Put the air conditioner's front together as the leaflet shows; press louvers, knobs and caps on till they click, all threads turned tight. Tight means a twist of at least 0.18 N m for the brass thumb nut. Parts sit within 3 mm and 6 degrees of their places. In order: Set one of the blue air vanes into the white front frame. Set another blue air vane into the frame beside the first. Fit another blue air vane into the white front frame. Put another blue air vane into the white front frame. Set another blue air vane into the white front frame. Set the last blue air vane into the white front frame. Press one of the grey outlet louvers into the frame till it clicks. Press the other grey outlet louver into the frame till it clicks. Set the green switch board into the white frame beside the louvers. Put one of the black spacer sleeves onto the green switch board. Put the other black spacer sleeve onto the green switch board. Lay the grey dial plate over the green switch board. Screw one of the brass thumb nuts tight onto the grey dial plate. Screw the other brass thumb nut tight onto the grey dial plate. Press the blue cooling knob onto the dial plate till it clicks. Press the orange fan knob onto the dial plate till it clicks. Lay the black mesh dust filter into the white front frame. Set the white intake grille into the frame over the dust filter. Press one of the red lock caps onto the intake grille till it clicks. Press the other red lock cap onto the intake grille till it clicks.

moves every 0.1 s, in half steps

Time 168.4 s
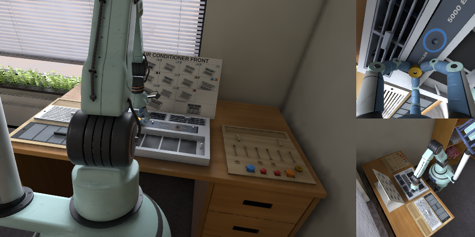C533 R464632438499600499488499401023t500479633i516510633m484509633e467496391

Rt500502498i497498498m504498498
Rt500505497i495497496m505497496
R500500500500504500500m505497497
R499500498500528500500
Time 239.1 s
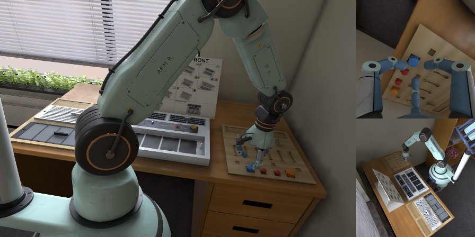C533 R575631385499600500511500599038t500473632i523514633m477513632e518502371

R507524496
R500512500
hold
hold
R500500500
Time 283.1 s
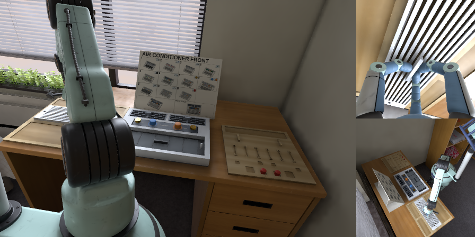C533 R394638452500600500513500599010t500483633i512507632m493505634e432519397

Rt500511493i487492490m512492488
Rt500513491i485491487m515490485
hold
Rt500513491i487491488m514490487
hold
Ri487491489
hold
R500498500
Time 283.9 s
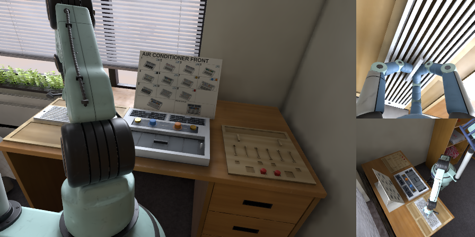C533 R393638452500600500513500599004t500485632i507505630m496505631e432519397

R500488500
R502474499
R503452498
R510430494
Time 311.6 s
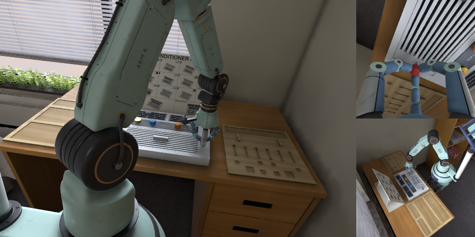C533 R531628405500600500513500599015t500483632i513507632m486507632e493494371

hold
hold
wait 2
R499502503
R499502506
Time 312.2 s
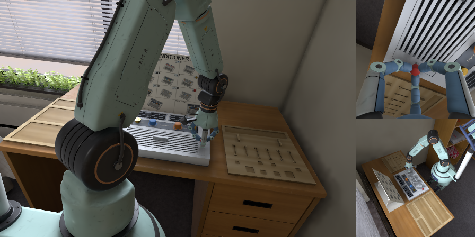C533 R531628405499600500513500599015t500483632i513507632m486507632e493494371

R500504507
R500506504
R499510503
R498512501
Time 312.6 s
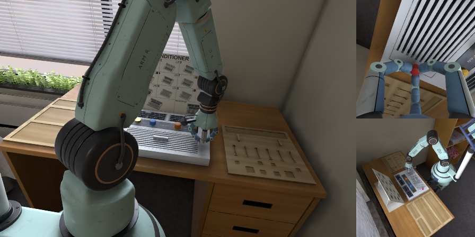C533 R531630406499600500513500599015t500483632i513507632m486507632e493495372

R500510500
R500510500
R500508500
hold
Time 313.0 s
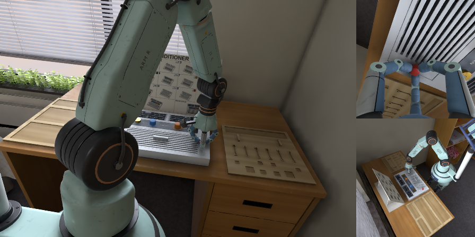C533 R531631406499600500513500599015t500483632i513507632m486507632e494496373

hold
Rt500502499i498499499m502498499
R500500500t500499500i499500500m501500500
R500498500t500498500i502501500m498501500
R500494500t500496500i504502500m496502500
R500490500t500496500
R500488500t500498500i503502500m497502500
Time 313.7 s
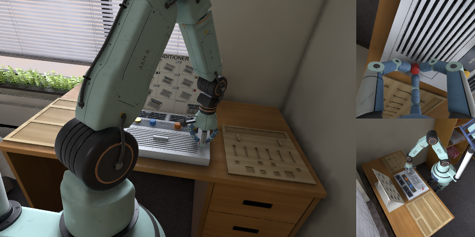C533 R531630406499600500513500599022t500480632i516509632m483509633e494496373

R502488499
R502490499
R500494500
hold
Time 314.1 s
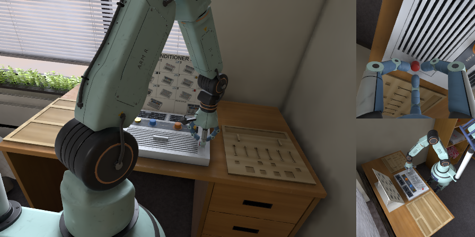C533 R531628406499600500513500599025t500479632i518510632m482510633e493495371

hold
Rt500506500i496498500m505498500
hold
Rt500505500m505498500
Rt500504500i496498500m505497500
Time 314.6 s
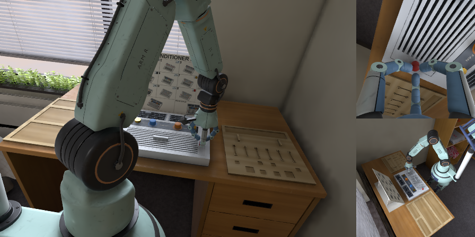C533 R531628406499600500513500599016t500485632i515508632m486508633e493495371

Rt500504500i496498500m504497500
Rt500504500i496498500m504497499
Rt500504500i496498500m505497499
Rt500504500i496498500
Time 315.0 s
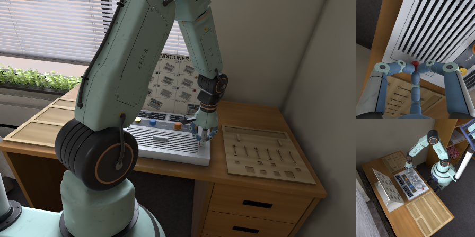C533 R531628406499600500513500599006t500489632i510506632m491505632e493495371

Rt500504500i496498500m504498500
Rt500505500i496497500m504498500
Ri496497500
Rt500502499i498499499m502499499
Rt500505496i493496495m507495495
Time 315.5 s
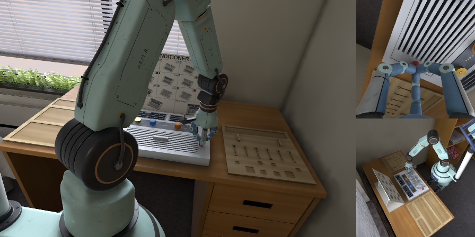C533 R531628406499600500513500599000t500493633i507504633m494504634e493495371

Rt500511492i487492488m513492488
Rt500515488i482489482m519489482
Ri482490483
R500506500m517489484
R500512500
R500514500t500513490
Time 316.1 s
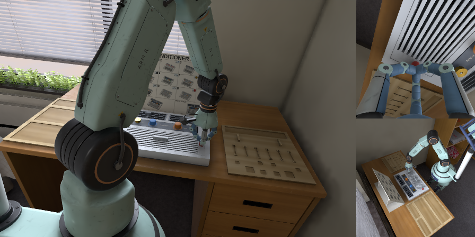C533 R531629406500600500513500599000t500495632i506503632m495504632e493495372

R500520500i483491485
R500524500
R500526500
R500528500
hold
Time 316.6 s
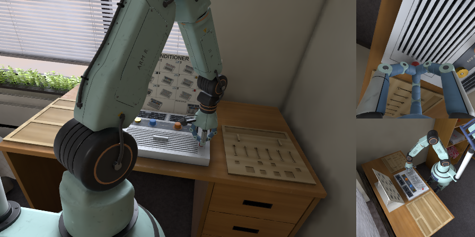C533 R531629406500600500513500599000t500494631i506503631m495504631e493495372

R500528500
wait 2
R500522500t500511493i485492489m515490488
R500516500t500503497i493497495m506495495
R500500500t500494500i503502500m495501500
R500482500t500491502i507505502m491504502
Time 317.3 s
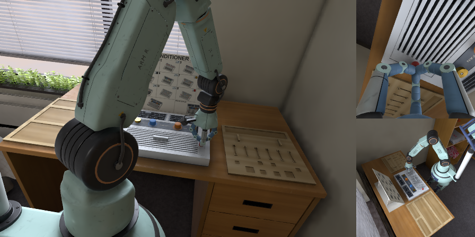C533 R531628406499600500513500599001t500491631i508504631m493504631e493495372

R502458499500502500500t500492501
R505442497t500494501i506504501m494504501
R514436492t500485501i514508501m487508501
R523438488t500485501i513508500m487507500
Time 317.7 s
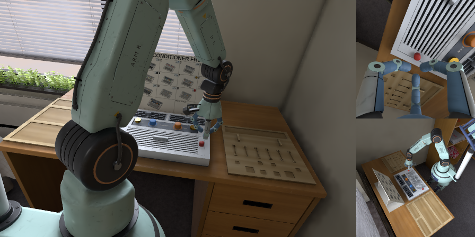C533 R533616405500600500514500599027t500477633i519511633m482511633e489490366

R533440484t500488501
R538448481t500495500i505503500
R538458481t500499499
R534464483m499501500
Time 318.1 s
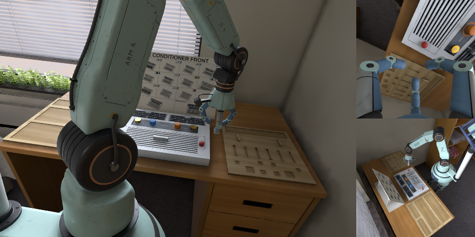C533 R541605401499600500514500599044t500470633i526515633m474515633e487488361

R528472487
R521478492
R513486494
R508492495
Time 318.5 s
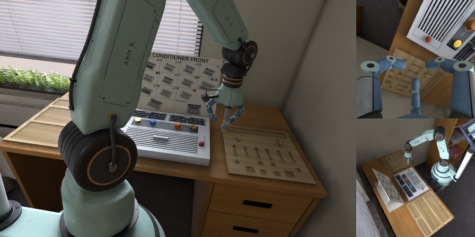C533 R545601399499600500514500599044t500470632i526515633m474515633e487487359

hold
R500500500
hold
hold
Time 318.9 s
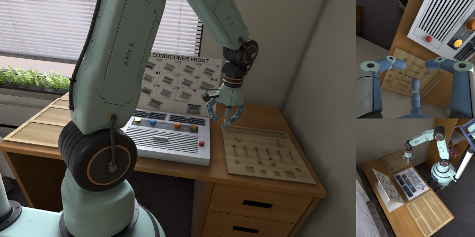C533 R545601399499600500514500599044t500470632i526515633m474515633e487487359

hold
hold
hold
hold
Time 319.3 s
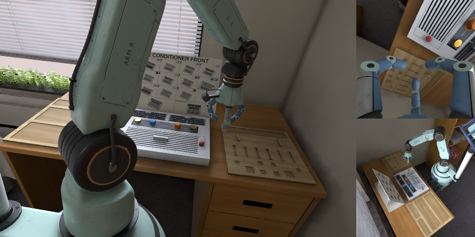C533 R545601399499600500514500599044t500470632i526515633m474515633e487487359

done
